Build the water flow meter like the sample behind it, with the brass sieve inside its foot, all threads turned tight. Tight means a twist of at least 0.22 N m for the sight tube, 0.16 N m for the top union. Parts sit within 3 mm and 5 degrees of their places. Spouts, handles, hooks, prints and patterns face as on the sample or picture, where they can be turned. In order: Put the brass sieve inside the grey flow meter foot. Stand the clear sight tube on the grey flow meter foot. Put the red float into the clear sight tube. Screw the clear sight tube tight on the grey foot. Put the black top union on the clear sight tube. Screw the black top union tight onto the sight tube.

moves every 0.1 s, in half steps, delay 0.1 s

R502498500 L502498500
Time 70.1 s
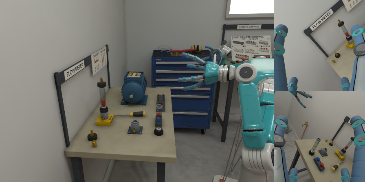C520 R610565560432507427433534566126t500427623i572500623m500572623r428500623e661613647 L548557453410507544542486589126t500573623i573500623m500427623r427500623e605618401

R502494500 L502494500
R502486498e500492496 L502486498e504488498
R502474498e500482494 L502474498e506476496
R502464498e502472494 L502464498e508466496
R502456500e502464494 L502456500e506458496
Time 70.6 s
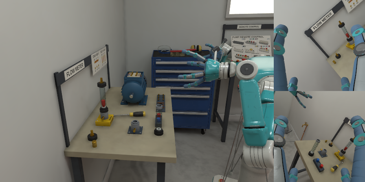C520 R610560560432507427433534566126t500427623i572500623m500572623r428500623e661609646 L549552453410506544543486589126t500573623i573500623m500427623r427500623e606613400

R502446500e500456494 L502446500e502448494
R502446500e500454496 L502446498e502448494
R500448498e500454498 L502448498e502452496
R500454500e504458496 L500452500e504456498
R502454500e504460496 L500454500e504456498
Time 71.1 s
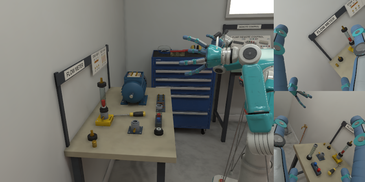C520 R610548560432507427433534566126t500427623i572500623m500572623r428500623e661598645 L549539453410506544543486589126t500573623i573500623m500427623r427500623e606601399

R502452500e502458498 L500454500e504456498
R500456500e504460498 L502456500e504460498
R500458500e504462498 L502456500e504460498
R502456498e502462496 L502456500e504460498
R502456498e502460496 L500456498e504458498
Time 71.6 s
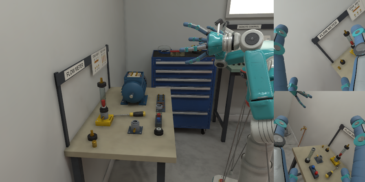C520 R610535560432507427433534566126t500427623i572500623m500572623r428500623e662585644 L549527453410506544543486589126t500573623i573500623m500427623r427500623e607587399

R500456500e504460498 L500456498e504458498
R500456500e502460498 L500454500e502458498
R502456500e502462498 L502456500e502460500
R502456500e502462498 L502456500e502458498
R502456500e502462498 L502456500e504458498
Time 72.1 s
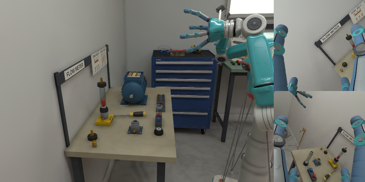C520 R610524560432507427433534566126t500427623i572500623m500572623r428500623e663574644 L548515453410507544543486589126t500573623i573500623m500427623r427500623e608575398

R500456500e502462498 L500456500e504458498
R500460500e504464496 L500460500e506464500
R502468498e506472496 L500468498e508472500
R502482498e504486496 L502482498e508484500
hold
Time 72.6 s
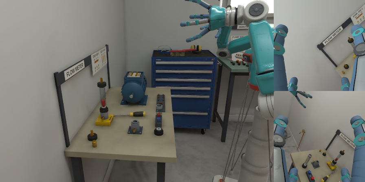C520 R610516560432507427433534566126t500427623i572500623m500572623r428500623e663566643 L548507453410507544543486589126t500573623i573500623m500427623r427500623e609567398

L502496500
hold
R502494500
hold
B501500500
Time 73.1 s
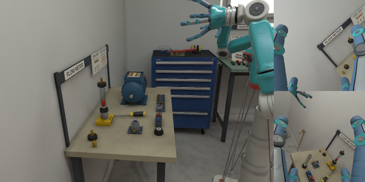C520 R610515560432507427433534566126t500427623i572500623m500572623r428500623e663566643 L548507453410507544543486589126t500573623i573500623m500427623r427500623e609566398

B509500500
B522500500
B535500500
B546500500
B555500501
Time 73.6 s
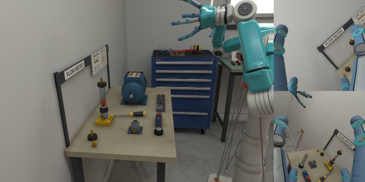C520 R600515565432507427433534566126t500427623i572500623m500572623r428500623e655566647 L539507458410506544543486589126t500573623i573500623m500427623r427500623e601566402

B559500501
B558500501
B554500501
B546500501
B536500501
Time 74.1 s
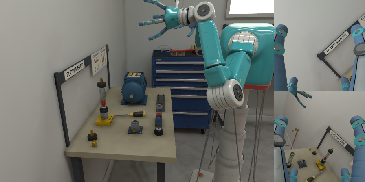C520 R570515579432507427433534566126t500427623i572500623m500572623r428500623e625566662 L509507473410507544543486589126t500573623i573500623m500427623r427500623e571566417

B521500501
hold
L510494494
hold
hold
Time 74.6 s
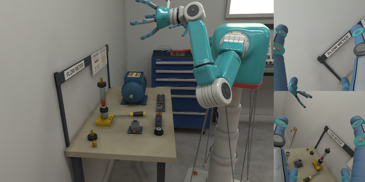C520 R567515581432507427433534566126t500427623i572500623m500572623r428500623e620566665 L506506474410506544542486590126t500573623i573500623m500427623r427500623e566566420

hold
hold
hold
L498506498500500496500t500492500i492500500m500508500r508500500
L488520501502498492500t500488500i488500500m500512500r512500500
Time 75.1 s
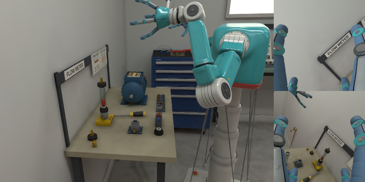C520 R566515581432507427433534566126t500427623i572500623m500572623r428500623e620566665 L505507474410507544542486590126t500572623i572500623m500428623r428500623e566566420

L478540501503498488500t500489500i489500500m500511500r511500500
L470556499503498486500t500491499i489500499m500511499r511500499
L464570498505496484500t500494500i489500500m500511500r511500500
L460582500505494480500t500495500i489500500m500511500r511500500
L460590500505492478500t500495500i488500500m500512500r512500500
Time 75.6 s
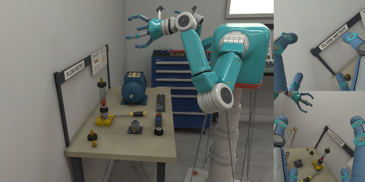C520 R566515581432507427433534566126t500427623i572500623m500572623r428500623e620566665 L496524474411519541537477590095t500556623i552500623m500448623r448500623e569573422

L460588498505492476500t500494500i488500500m500512500r512500500
L462590498505492474500t500492500i488500500m500512500r512500500
L462588500505490474500t500491500i488500500m500512500r512500500
L462588500507490474500t500491500i488500500m500512500r512500500e499526520
L462590500507488472500t500491500i488500500m500512500r512500500e495524522
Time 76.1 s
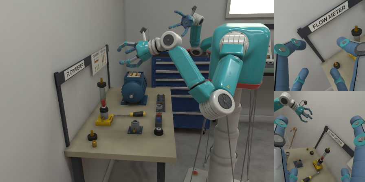C520 R566515581432507427433534566126t500427623i572500623m500572623r428500623e620566665 L487547474414535536524466591069t500545623i537500623m500463623r463500623e572579424

L464588500505486472500t500488500i494500500m500506500r506500500e493518522
L464588498505486472500t500488500i495500500m500505500r505500500e489516521
L464588498505486472500t500491500i499500500m500501500r501500500e487516523
L464590500505484472500t500497499i492500498m500508498r508500498e483514525
L464588500505484472500t500497500i499500500m500501500r501500500e481514529
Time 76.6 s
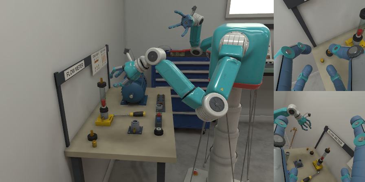C520 R566515581432507427433534566126t500427623i572500623m500572623r428500623e620566665 L476572474421555528502458590044t500530623i528500623m500472623r472500623e569584430

L464588500503482472500t500497499i497500499m500503499r503500499
L464588498503482474500t500493499i493500498m500507498r507500498
L466590498503482476500t500499500i499500500m500501500r501500500
L466590498503482476500t500500501i503500501m500497501r497500501e476512539
L466588500503482478500e474512543
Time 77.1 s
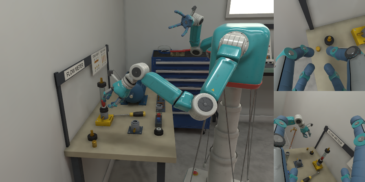C520 R566515581432507427433534566126t500427623i572500623m500572623r428500623e620566665 L467598474433572518477457587034t500526623i522500622m500478622r478500622e564587438

L466588500501484480500e474508543
L466590500501484480500e472504545
L466588500501484482500e470502545
L468588500501484484500e466494536
L472580499499486486500e467484526
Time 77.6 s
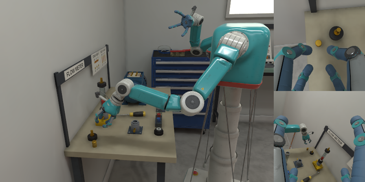C520 R566515581432507427433534566126t500427623i572500623m500572623r428500623e620566665 L457624474446584510457462582039t500526623i526500623m500474623r474500623e556589450

L478566497499488488500e467480522
L486546497500490492500e475482519
L492526500500494494500e483486513
L496510500e490492506
L500502498
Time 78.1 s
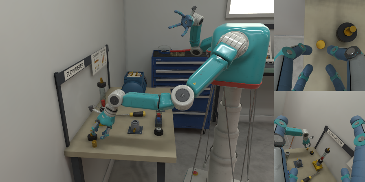C520 R566515581432507427433534566126t500427623i572500623m500572623r428500623e620566665 L453638474454588506446467578039t500526623i526500623m500474623r474500623e548585456

hold
hold
hold
L502496500500498500500
L498500500
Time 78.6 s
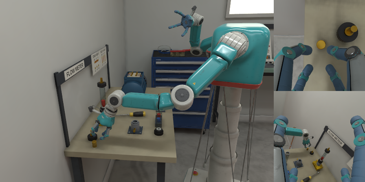C520 R566515581432507427433534566126t500427623i572500623m500572623r428500623e620566665 L453638474453588505446467577039t500526623i526500623m500474623r474500623e548585456

L494510502
L488522505
L482532507
L480536507
L484536503e474478531
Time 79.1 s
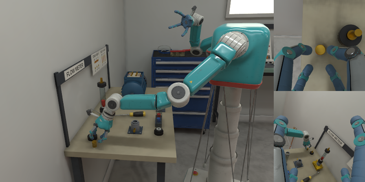C520 R566515581432507427433534566126t500427623i572500623m500572623r428500623e620566665 L449644475454588505446467577039t500526623i526500623m500474623r474500623e545583461

L488530501t500491500i492500500m500508500r508500500
L492522500t500487500i488500500m500512500r512500500
L498514502t500487500i488500500m500512500r512500500
Lt500498499i497500499m500503499r503500499
Lt500497497i495500497m500505497r504500497
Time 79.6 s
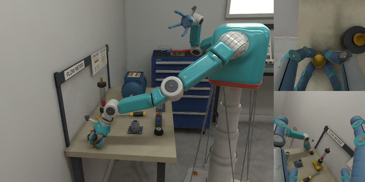C520 R566515582432507427433534566126t500427623i572500623m500572623r428500623e620566665 L447651476453588505446467577021t500516624i518500624m500482624r483500624e539579468

Lt500494495i491500494m500509494r508500494
hold
L502498500r507500496
Li493500497r507500497
hold
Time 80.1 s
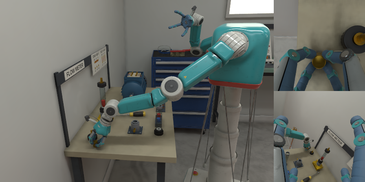C520 R566515581432507427433534566126t500427623i572500623m500572623r428500623e620566665 L447651476453588505446467577019t500516622i516500622m500483622r484500622e539579468

hold
L502494500
hold
hold
hold
L500486498500504500500
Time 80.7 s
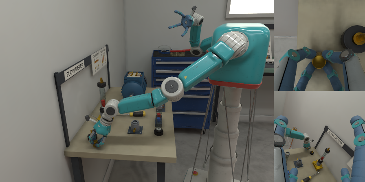C520 R566515581432507427433534566126t500427623i572500623m500572623r428500623e620566665 L447651476454588505446467577019t500516622i516500622m500483622r484500622e539579468

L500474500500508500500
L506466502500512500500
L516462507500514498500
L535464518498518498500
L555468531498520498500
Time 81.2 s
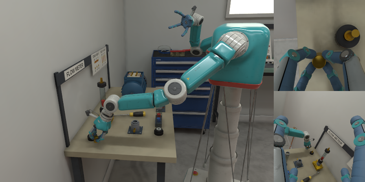C520 R566515581432507427433534566126t500427623i572500623m500572623r428500623e620566665 L449644477455589509453468582019t500516622i516500622m500483622r484500622e542580462

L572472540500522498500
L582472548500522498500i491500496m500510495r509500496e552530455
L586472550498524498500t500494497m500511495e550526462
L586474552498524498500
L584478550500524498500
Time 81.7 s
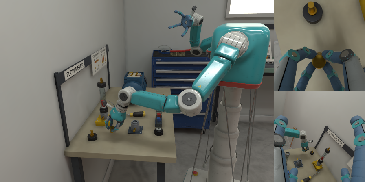C520 R566515581432507427433534566126t500427623i572500623m500572623r428500623e620566665 L472637490460590517472470591018t500515622i516500622m500484622r484500621e557588448

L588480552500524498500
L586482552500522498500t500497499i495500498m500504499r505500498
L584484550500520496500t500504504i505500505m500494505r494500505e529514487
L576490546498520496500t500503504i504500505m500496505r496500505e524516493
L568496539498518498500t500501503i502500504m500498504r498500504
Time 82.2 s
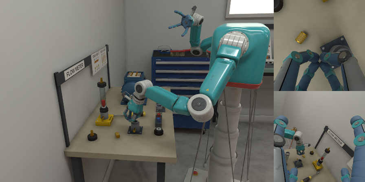C520 R566515581432507427433534566126t500427623i572500623m500572623r428500623e620566665 L492633503465591524489470595009t500512621i511500621m500490621r489500621e564591443

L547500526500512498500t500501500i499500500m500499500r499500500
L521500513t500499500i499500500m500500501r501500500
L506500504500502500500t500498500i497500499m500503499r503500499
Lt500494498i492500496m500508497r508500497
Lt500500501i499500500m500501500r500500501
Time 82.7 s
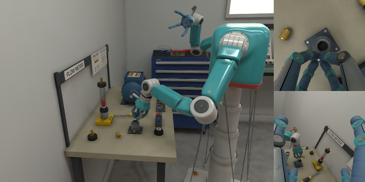C520 R566515581432507427433534566126t500427623i572500623m500572623r428500623e620566665 L501633508468591526496471596006t500510622i509500622m500491622r491500622e567593442

L500498500498502500500i503500501m500498501
L498496498494512500500t500513503i514500503m500486503r486500503
L496496498490520500500t500527501i528500502m500472502r472500501
L492496498486526499500t500532499i534500500m500466500r467500499
L486496495486528499500t500524498r474500499
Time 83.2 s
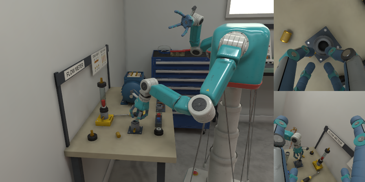C520 R566515581432507427433534566126t500427623i572500623m500572623r428500623e620566665 L500633508471593524508478597052t500534625i531500625m500469625r468500624e563590442

L480494495486530499500
L476496493484530499500m500493499
L472496493484532497500
L468496492486534497500
L464498490486534497500
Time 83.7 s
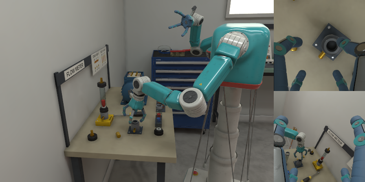C520 R566515581432507427433534566126t500427623i572500623m500572623r428500623e620566665 L493633506478596518537491593080t500546623i546500623m500453623r454500624e554583444

L462500490486534497500
L461500488486536495500
L459500488486536495500
L460502490488536495500
L462504490488536495500
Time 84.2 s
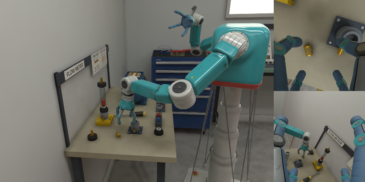C520 R566515581432507427433534566126t500427623i572500623m500572623r428500623e620566665 L482634503487598511565500576080t500547623i546500623m500453623r454500624e544577450

L466506492490536494500
L470506493490534494500
L474506493490534494500
L480506495490534494500
L488506497492532494500
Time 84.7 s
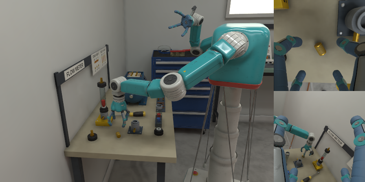C520 R566515581432507427433534566126t500427623i572500623m500572623r428500623e620566665 L475637501494600505584502554080t500547623i546500623m500453623r454500624e538573458

L492506498494530494500
L496506498494528494500
L500502500494522496500
hold
L502498498500504500500
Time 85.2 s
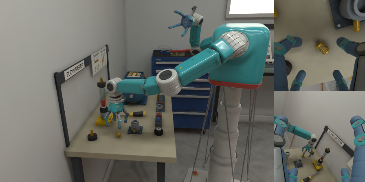C520 R566515581432507427433534566126t500427623i572500623m500572623r428500623e620566665 L473639501500600500595500532080t500547623i546500623m500453623r454500624e534570465

hold
hold
hold
hold
hold
